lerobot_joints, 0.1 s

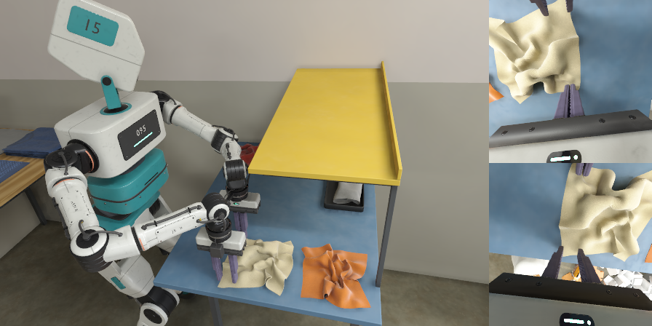R joints 73 38 -76 88 76 -92 -48, 513 -210 29, 0 0 -100, 99 11 0, 36. L joints 67 -2 -66 68 58 -103 -22, 493 -37 31, 0 0 -100, -99 -11 0, 2. Torso joints 306. Base. Camera 887 -815 841, -36 77 -52, 92 37 -9
{"right_j1.pos": 72.8, "right_j2.pos": 38.3, "right_j3.pos": -76.1, "right_j4.pos": 87.8, "right_j5.pos": 76.3, "right_j6.pos": -92.3, "right_j7.pos": -48.5, "right_grip.pos": 28, "left_j1.pos": 66.6, "left_j2.pos": -1.8, "left_j3.pos": -65.5, "left_j4.pos": 68.3, "left_j5.pos": 58.2, "left_j6.pos": -102.6, "left_j7.pos": -22.4, "left_grip.pos": 2, "t1.pos": 305.9, "forward.pos": 0.0, "left.pos": 0.0, "turn_left.pos": 0.0}

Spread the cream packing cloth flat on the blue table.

{"right_j1.pos": 72.3, "right_j2.pos": 38.2, "right_j3.pos": -76.3, "right_j4.pos": 87.4, "right_j5.pos": 75.9, "right_j6.pos": -91.6, "right_j7.pos": -48.8, "right_grip.pos": 28, "left_j1.pos": 66.6, "left_j2.pos": -1.8, "left_j3.pos": -65.6, "left_j4.pos": 68.3, "left_j5.pos": 58.2, "left_j6.pos": -102.6, "left_j7.pos": -22.4, "left_grip.pos": 3, "t1.pos": 305.9, "forward.pos": 0.0, "left.pos": 0.0, "turn_left.pos": 0.0}
